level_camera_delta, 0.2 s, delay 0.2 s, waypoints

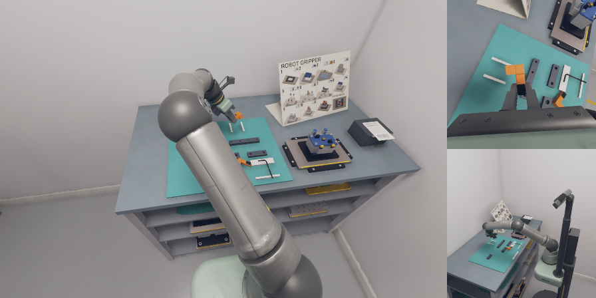R 39 533 640, 51 86 8, 53 -24 -81, 16. Base. Head -9 49. Camera 660, 0 75 66, 100 0 0

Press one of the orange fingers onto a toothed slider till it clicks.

R550443494463446474484 B500500500 E499500
